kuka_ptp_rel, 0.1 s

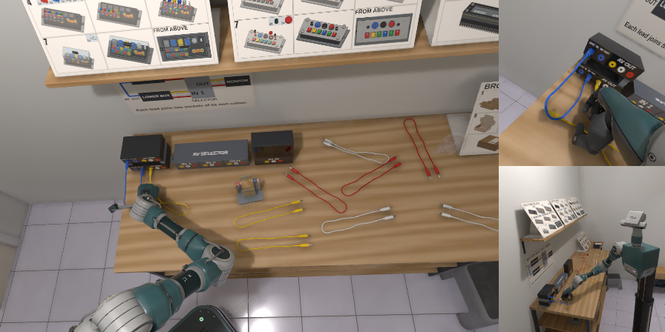R joints 1 39 -13 98 15 -57 61, 516 -317 30, 13 20 -97, 82 -57 -1, 11, tips 17 28 106, 17 66 107, 6 43 74, -10 40 66, -22 39 60. Torso joints 855. Base. Camera -166 -430 1276, 37 -21 -91, -66 -75 -10

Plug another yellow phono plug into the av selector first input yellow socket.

PTP_REL {A1 0.09, A2 -1.28, A3 -0.44, A4 -0.86, A5 -1.98, A6 0.28, A7 0.66}
GRIP(11.5)
